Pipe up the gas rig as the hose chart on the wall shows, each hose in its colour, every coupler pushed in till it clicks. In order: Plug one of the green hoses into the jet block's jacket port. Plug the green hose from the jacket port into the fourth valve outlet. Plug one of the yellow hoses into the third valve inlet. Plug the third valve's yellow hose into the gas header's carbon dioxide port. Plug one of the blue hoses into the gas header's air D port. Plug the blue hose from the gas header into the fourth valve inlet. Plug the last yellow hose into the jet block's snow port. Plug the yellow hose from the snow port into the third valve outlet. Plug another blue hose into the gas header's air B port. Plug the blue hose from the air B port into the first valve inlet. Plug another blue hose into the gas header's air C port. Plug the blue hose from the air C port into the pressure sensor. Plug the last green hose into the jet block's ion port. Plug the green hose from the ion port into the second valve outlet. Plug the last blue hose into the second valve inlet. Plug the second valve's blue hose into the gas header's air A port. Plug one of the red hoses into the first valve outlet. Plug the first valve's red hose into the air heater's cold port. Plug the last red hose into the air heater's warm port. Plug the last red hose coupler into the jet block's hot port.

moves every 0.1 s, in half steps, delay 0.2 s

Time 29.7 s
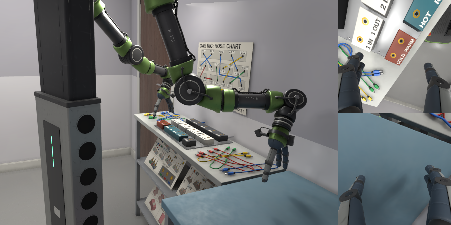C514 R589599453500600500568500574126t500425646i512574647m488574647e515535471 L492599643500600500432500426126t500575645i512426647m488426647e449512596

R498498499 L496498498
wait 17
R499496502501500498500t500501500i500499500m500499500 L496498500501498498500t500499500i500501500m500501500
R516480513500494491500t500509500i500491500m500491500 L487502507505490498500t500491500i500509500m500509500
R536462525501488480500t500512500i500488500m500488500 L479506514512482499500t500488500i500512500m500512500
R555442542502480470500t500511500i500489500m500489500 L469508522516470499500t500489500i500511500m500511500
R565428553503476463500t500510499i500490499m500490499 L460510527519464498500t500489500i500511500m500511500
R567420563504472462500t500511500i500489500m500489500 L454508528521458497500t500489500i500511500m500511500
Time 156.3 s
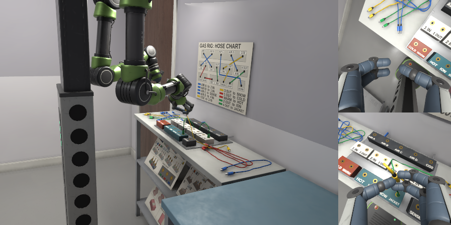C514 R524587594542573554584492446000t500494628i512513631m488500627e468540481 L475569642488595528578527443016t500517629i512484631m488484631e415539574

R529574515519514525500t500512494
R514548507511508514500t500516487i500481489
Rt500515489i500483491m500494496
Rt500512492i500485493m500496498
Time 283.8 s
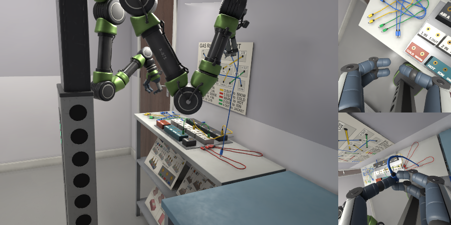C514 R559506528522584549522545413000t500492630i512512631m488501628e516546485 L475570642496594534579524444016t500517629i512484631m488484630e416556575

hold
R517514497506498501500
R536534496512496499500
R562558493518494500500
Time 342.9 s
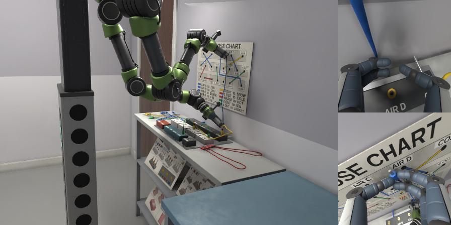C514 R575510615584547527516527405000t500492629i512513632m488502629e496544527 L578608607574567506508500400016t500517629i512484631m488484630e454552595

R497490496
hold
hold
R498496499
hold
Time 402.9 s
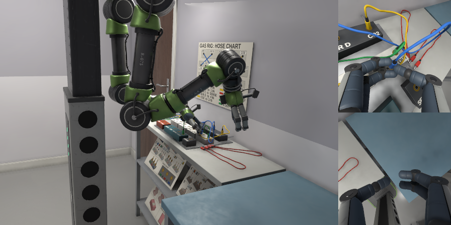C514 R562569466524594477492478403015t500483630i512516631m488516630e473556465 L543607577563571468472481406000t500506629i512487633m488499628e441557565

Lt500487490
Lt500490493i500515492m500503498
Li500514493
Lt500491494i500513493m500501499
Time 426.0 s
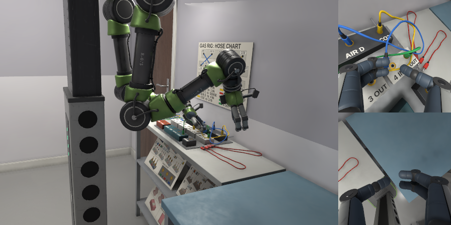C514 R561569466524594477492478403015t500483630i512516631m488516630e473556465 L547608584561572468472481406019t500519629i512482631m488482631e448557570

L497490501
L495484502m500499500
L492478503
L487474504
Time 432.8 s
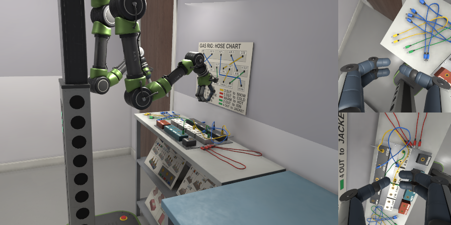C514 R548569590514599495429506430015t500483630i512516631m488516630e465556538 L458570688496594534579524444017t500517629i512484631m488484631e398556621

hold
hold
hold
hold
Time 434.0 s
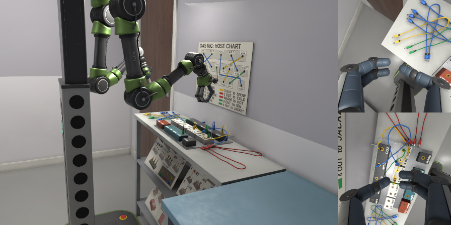C514 R548571589511599496429505430015t500483630i512516631m488516630e464556539 L458570687495594534579524444017t500517629i512484631m488484631e398556621

R503602499518500545500
R504598497518500545500
R502590496518500545500
R502582496518502545500
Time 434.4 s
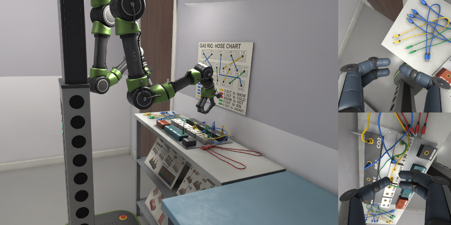C514 R548589589485599505429493430015t500483630i512516631m488516630e469556539 L458570687495594534579524444017t500517629i512484631m488484631e398556621

R501572498518502545500
R503564499518500545500
R501548498514500539500
R502534496511500531500
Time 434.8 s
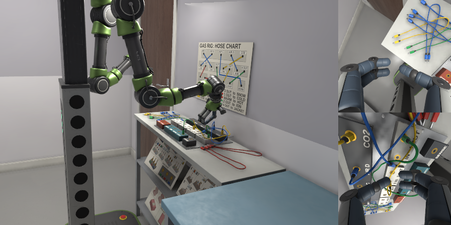C514 R548601589463592514432483429015t500483630i512516631m488516630e475555540 L458570687495594534579524444017t500517629i512484631m488484631e398556621

R501518498
R498508499504500509500
hold
hold
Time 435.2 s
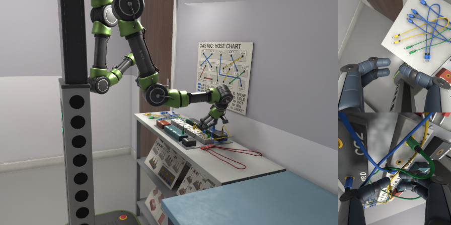C514 R549606589448583519435476428015t500483630i512516631m488516630e483552541 L458570687495594534579524444017t500517629i512484631m488484631e398556621

hold
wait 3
R500500500t500499499
hold
hold
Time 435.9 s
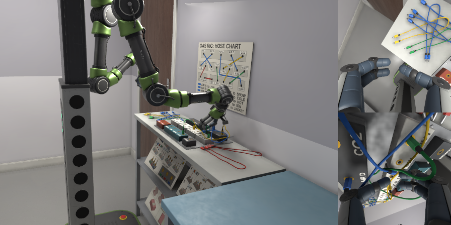C514 R548607589448583519435476428015t500483630i512516631m488516630e483552541 L458570687495594534579524444017t500517629i512484631m488484631e398556621

hold
hold
hold
hold
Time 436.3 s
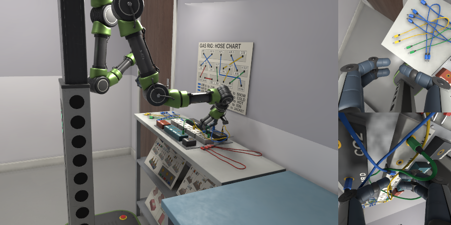C514 R549607589448583519435476428016t500482629i512516631m488516630e484552541 L458570687495594534579524444017t500517629i512484631m488484631e398556621

R495502502498500495500t500501501
R493506505496500491500
R490514506496498487500
R493518505494498486500
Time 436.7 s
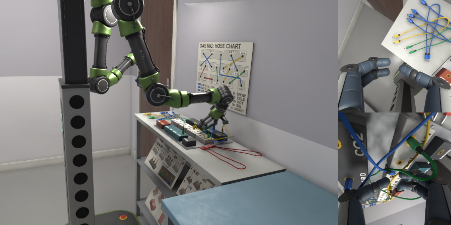C514 R548607590449584519435476428016t500483629i512516631m488516630e483552541 L458570687495594534579524444017t500517629i512484631m488484631e398556621

R494520504494498486500
R499516502495498488500
hold
R500506500
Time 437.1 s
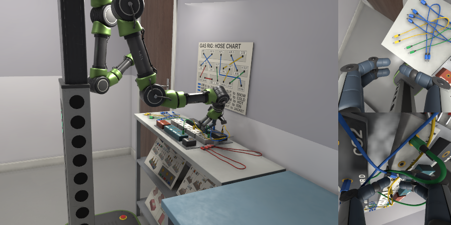C514 R548610590454587516434479428015t500483630i512516631m488516630e480553541 L458570687495594534579524444017t500517629i512484631m488484631e398556621

hold
hold
hold
Ri500495500m500496501
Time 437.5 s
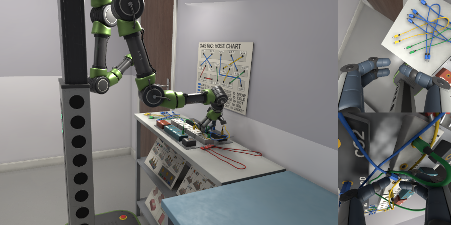C514 R548611591457589515434480428015t500483630i512516631m488516630e479553541 L458570687495594534579524444017t500517629i512484631m488484631e398556621

hold
Ri500494500m500495501
Ri500494500m500495500
Ri500494500m500494500
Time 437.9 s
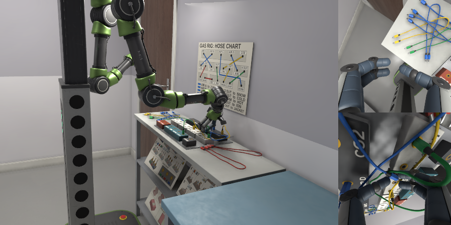C514 R548611591457589515434480428013t500483630i512513631m488513631e479553541 L458570687495594534579524444017t500517629i512484631m488484631e398556621

Ri500494500m500494500
Ri500494500m500494500
Ri500499499m500494499
Ri500498499m500497500
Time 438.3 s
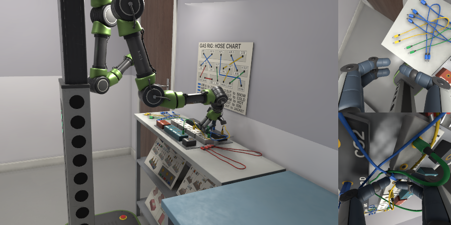C514 R548611591457589515434480428007t500483630i512507631m488507631e479553541 L458570687495594534579524444017t500517629i512484631m488484631e398556621

Rt500504499i500497498m500499499
Rt500506497i500495497m500499498
Rt500506497i500494497m500498498
hold
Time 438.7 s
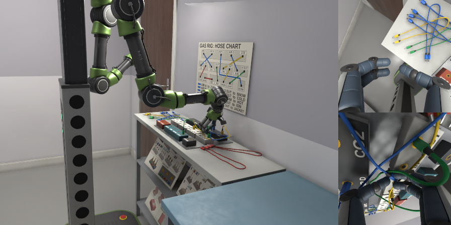C514 R548611591457589515434480428004t500483630i512506631m488503631e479553541 L458570687495594534579524444017t500517629i512484631m488484631e398556621

hold
hold
Rt500504498
hold
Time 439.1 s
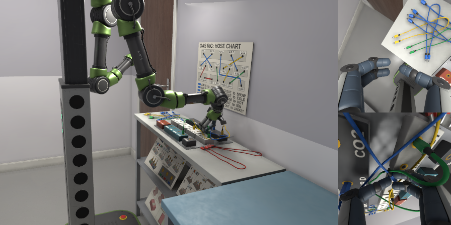C514 R548611591457589515434480428001t500486629i512506632m488501629e479553541 L458570687495594534579524444017t500517629i512484631m488484631e398556621

hold
hold
hold
hold
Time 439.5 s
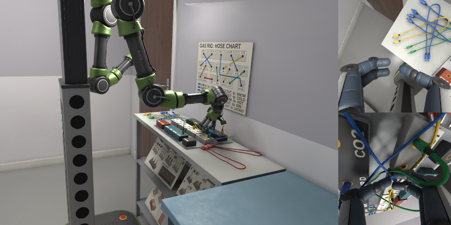C514 R548611591457589515434480428001t500486629i512506632m488501629e479553541 L458570687495594534579524444017t500517629i512484631m488484631e398556621

R501498498
R505496496
R510490494
R513486493
R512478495
R512472495
R508468497
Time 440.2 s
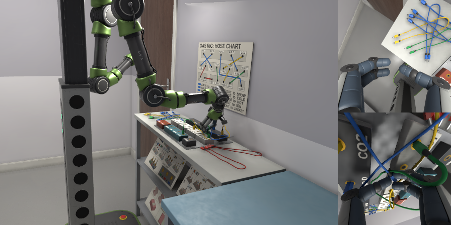C514 R549610590457589515434480428001t500486629i512506632m488501629e480553541 L458570687495594534579524444017t500517629i512484631m488484631e398556621

R505468496
R501478498
hold
R498494499
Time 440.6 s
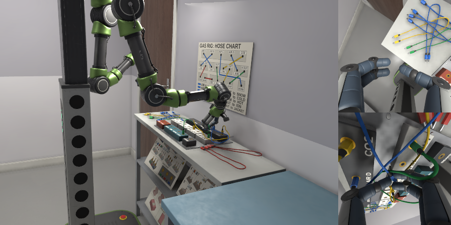C514 R551606589457589515434480428001t500486629i512506632m488501629e481553541 L458570687495594534579524444017t500517629i512484631m488484631e398556621

hold
hold
hold
R492504498
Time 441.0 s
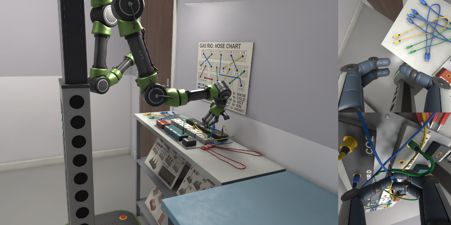C514 R551604589457589515434480428001t500486629i512506632m488501629e482553541 L458570687495594534579524444017t500517629i512484631m488484631e398556621

R485508499
R479514498
R476518499
R476522499
R478526500
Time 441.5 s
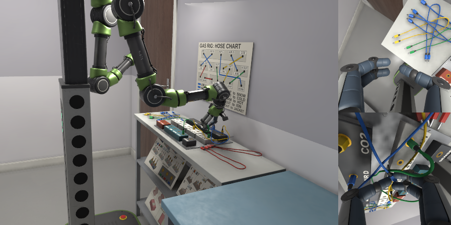C514 R549606589457589515434480428001t500486629i512506632m488501629e479553541 L458570687495594534579524444017t500517629i512484631m488484631e398556621

R482522500
R489518499
R494512499
hold
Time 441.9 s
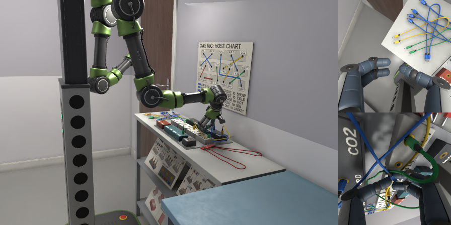C514 R546610589457589515434480428001t500486629i512506632m488501629e477554540 L458570687495594534579524444017t500517629i512484631m488484631e398556621

hold
hold
hold
hold
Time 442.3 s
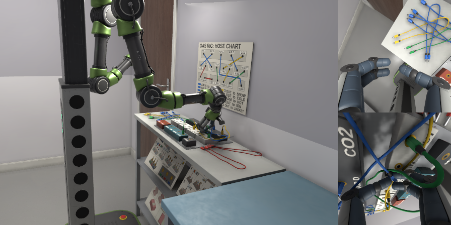C514 R546611589457589515434480428001t500486629i512506632m488501629e477554540 L458570687495594534579524444017t500517629i512484631m488484631e398556621

Ri500495497m500501500
Rt500501500i500501498m500507501
Rt500498501i500507499m500513502
Rt500497501i500509499m500514502
Rt500496501i500509500m500510501
Ri500505500
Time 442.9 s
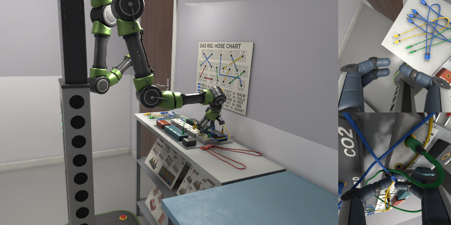C514 R546611589457589515434480428006t500485629i512509631m488509630e476554540 L458570687495594534579524444017t500517629i512484631m488484631e398556621

hold
hold
hold
hold
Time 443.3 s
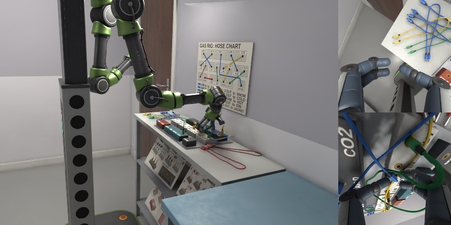C514 R546611589457589515434480428016t500482629i512516631m488516631e476554540 L458570687495594534579524444017t500517629i512484631m488484631e398556621

R500500500503500504500
R500500500505500512500
R501502503509500522500
R503504504512498533500
R504504505513498536500
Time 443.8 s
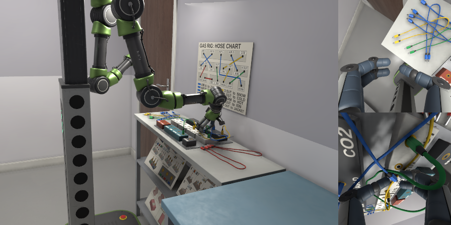C514 R546611589454587516435479427016t500482630i512516631m488516631e479553540 L458570687495594534579524444017t500517629i512484631m488484631e398556621

R505504503514498534500
R504502502511498526500
R500500500t500501500
R497500501503500508500
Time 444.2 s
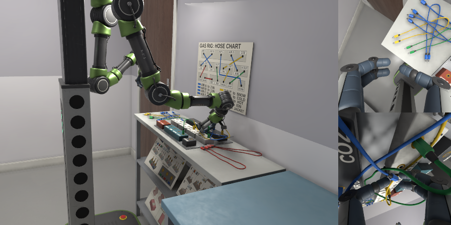C514 R546612590440577521440473425017t500482630i512516631m488516631e487551542 L458570687495594534579524444017t500517629i512484631m488484631e398556621

hold
hold
Ri500500499
hold
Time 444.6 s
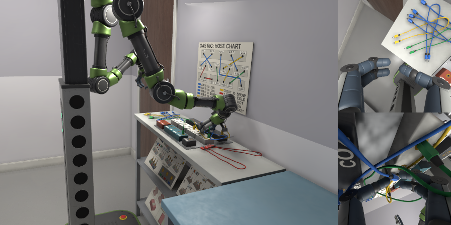C514 R546612591434572523442471424016t500483629i512516631m488516631e491549542 L458570687495594534579524444017t500517629i512484631m488484631e398556621

hold
hold
hold
R500500500500492500500
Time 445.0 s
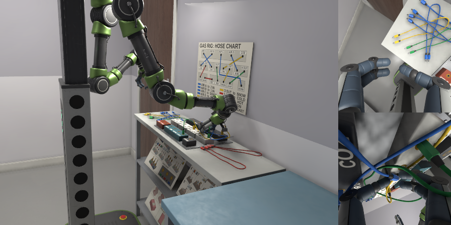C514 R546612591434572522442470424016t500483629i512516630m488516631e491549542 L458570687495594534579524444017t500517629i512484631m488484631e398556621

R501500503500486500500i500500501
R503500504500484500500
hold
R500500500
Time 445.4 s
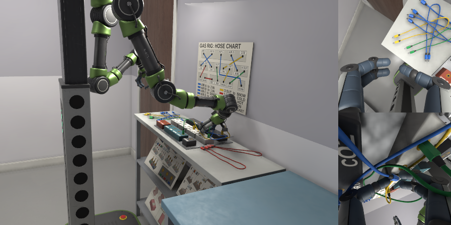C514 R546612591434572519445471422016t500483629i512516630m488516631e492549543 L458570687495594534579524444017t500517629i512484631m488484631e398556621

hold
hold
Rt500505500i500495500m500495500
R498502499
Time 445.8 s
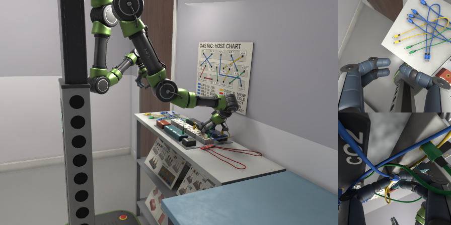C514 R546612591433572517448471420016t500483629i512516631m488516631e494548543 L458570687495594534579524444017t500517629i512484631m488484631e398556621

Rt500505500i500495500m500495500
Rt500499500i500494500m500495500
Rt500498500m500495500
Ri500499500m500495500
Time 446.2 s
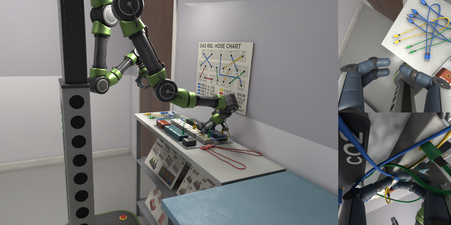C514 R546612591433572517447471420008t500488630i512514631m488511631e494548543 L458570687495594534579524444017t500517629i512484631m488484631e398556621

Rm500495500
Rm500495500
Rm500495500
Rt500501500i500499500m500499500
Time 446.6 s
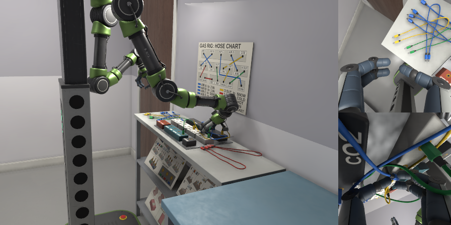C514 R546612591433572517447470420006t500486630i512514631m488505631e494548544 L458570687495594534579524444017t500517629i512484631m488484631e398556621

Rt500503499i500497499m500499499
R498502499t500505497i500495498m500498497
R498496499t500505497
R498486499
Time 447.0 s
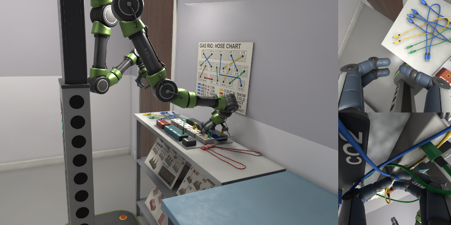C514 R546612591433572517447470420004t500487629i512514630m488503630e494548544 L458570687495594534579524444017t500517629i512484631m488484631e398556621

R498470499m500499500
R498456499t500501500i500497499m500500501
R498462499
Rt500502500i500496499m500499500
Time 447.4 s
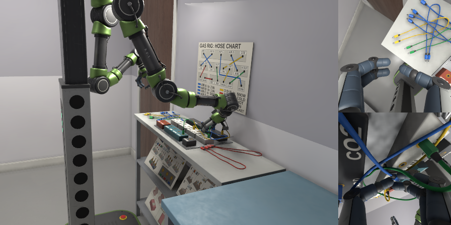C514 R546608591433572517448470420000t500489627i512513631m488501629e493548543 L458570687495594534579524444017t500517629i512484631m488484631e398556621

Rt500501500i500497499m500500501
Rt500500501m500501500
R500498500
Ri500498499
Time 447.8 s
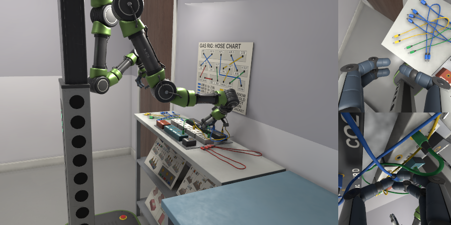C514 R546606591433572517448470420001t500489628i512513631m488501630e492548543 L458570687495594534579524444017t500517629i512484631m488484631e398556621

Rt500501499i500497499
hold
hold
R496472498501498494500t500504498i500496498m500498500
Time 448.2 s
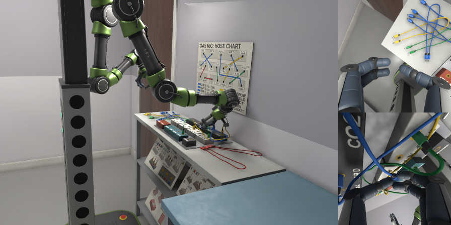C514 R547605591433572517448470420001t500489629i512512631m488502629e493548543 L458570687495594534579524444017t500517629i512484631m488484631e398556621

R497448496504496484500t500507496i500494496m500496498
R496436494507490468500t500508495i500492496m500494497
R494440490511484452500t500508495i500491495
R492456489512480441500t500508495i500489494m500494497
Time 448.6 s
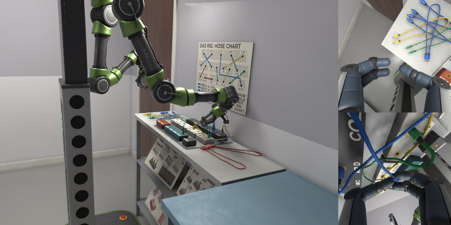C514 R547601591436575517447474419000t500491627i512512631m488500629e491549543 L458570687495594534579524444017t500517629i512484631m488484631e398556621

R492468489510478436500t500509494i500488493m500494496
R490480488509480435500t500510493i500486492m500493495
R488484489506480436500t500507496i500489493m500496497
R486488488504480435500t500504499i500491495m500498499
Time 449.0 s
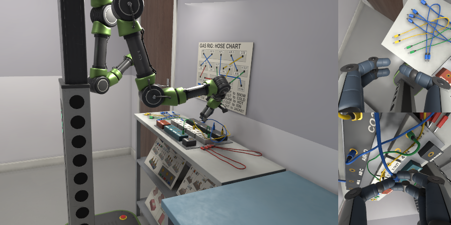C514 R547594589466593517453499412000t500492626i512512631m488498628e476555539 L458570687495594534579524444017t500517629i512484631m488484631e398556621

R483488489502482434500
R481488488501482433500
R480488487499484432500
R476490485496484433500i500490494
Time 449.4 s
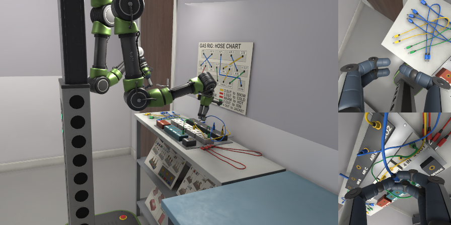C514 R545593587496599517463514408000t500491627i512512631m488498628e463557535 L458570687495594534579524444017t500517629i512484631m488484631e398556621

R473490486494486432500t500506497i500489494m500496498
R465488485492488433500t500508496i500488493m500495497
R460492482490490432500t500506497i500489494m500496498
R458516481491490435500t500508496i500488493m500495497
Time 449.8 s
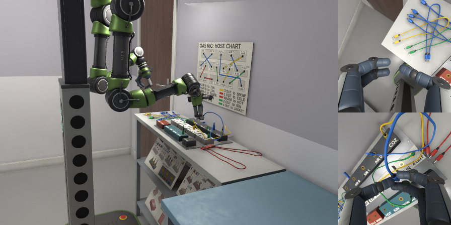C514 R543591585532594516479523405000t500491627i512512631m488498628e445557528 L458570687495594534579524444017t500517629i512484631m488484631e398556621

R463544481490492441500t500509495i500486491m500494496
R477564484491496455500t500511493i500485490m500493495
R491566491494498472500t500512492i500483489m500492494
R500548496t500509495i500486491m500494496
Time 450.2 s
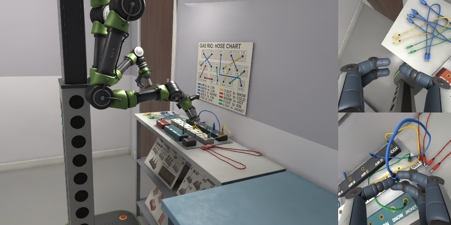C514 R537595582564576513494522403000t500492627i512512632m488497628e425551516 L458570687495594534579524444017t500517629i512484631m488484631e398556621

Rt500505498i500488493m500497498
R500510500t500504499i500489493m500498499
hold
hold
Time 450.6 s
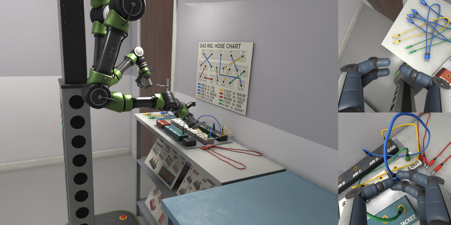C514 R537601582568572512495521402000t500492627i512512632m488497628e425551515 L458570687495594534579524444017t500517629i512484631m488484631e398556621

hold
hold
R511502505
R522506514
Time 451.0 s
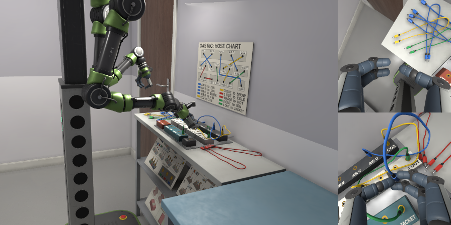C514 R537601582568572512495521402000t500492628i512512632m488498629e425551515 L458570687495594534579524444017t500517629i512484631m488484631e398556621

R533510519
R537512521
R537512521
R535510520
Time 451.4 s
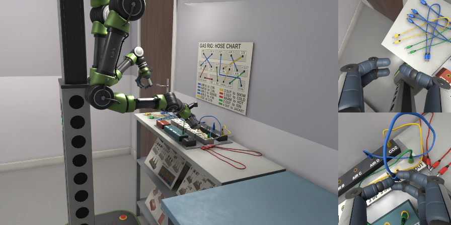C514 R541603584568572512495521402000t500492628i512512632m488498629e428552517 L458570687495594534579524444017t500517629i512484631m488484631e398556621

R528508516
R520510513
R515508510
R512508508
